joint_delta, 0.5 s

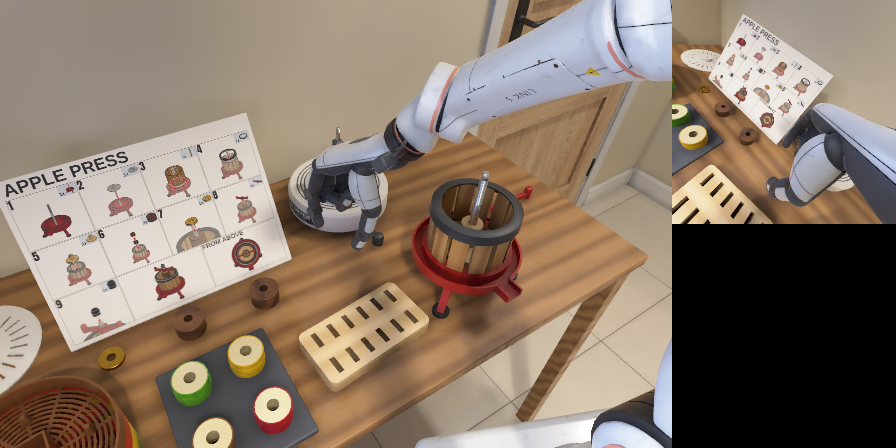R joints -12 6 123 41 37 -74, 521 228 163, -14 13 -98, 75 66 -2, 41, tips 21 23 176, 21 109 178, 9 62 105, -14 57 94, -30 55 84. Torso joints 488. Base. Camera -38 317 711, 72 -11 -69, -15 -99 0

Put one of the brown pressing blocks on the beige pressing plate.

R377643426635428409499t500500500i500499500m500500500r500500499l500500500
